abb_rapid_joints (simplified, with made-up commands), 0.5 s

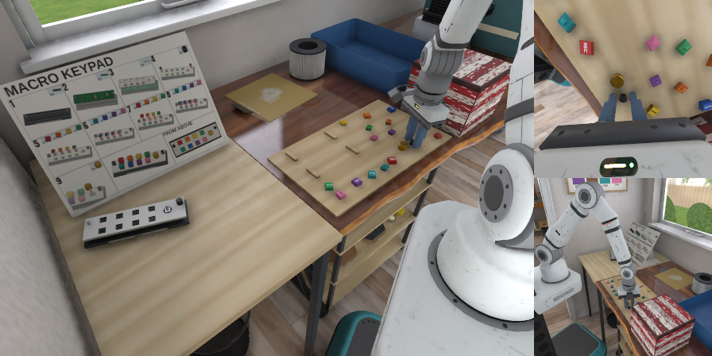R joints 68 39 120 0 20 -114, 227 -419 25, 1 -1 -100, 71 -70 1, 24. Torso joints 483. Base. Camera 202 366 577, 37 -61 -70, -87 -49 -4
MoveAbsJ [68.2,38.9,120.2,0.1,20.1,-113.5], v10, fine, tool0;
g_MoveTo 23.7;
Set_torso [482.9];
Set_base [0.0,0.0,0.0];

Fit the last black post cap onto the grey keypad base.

g_MoveTo 0.0;
Set_base [0.1,0.0,0.0];
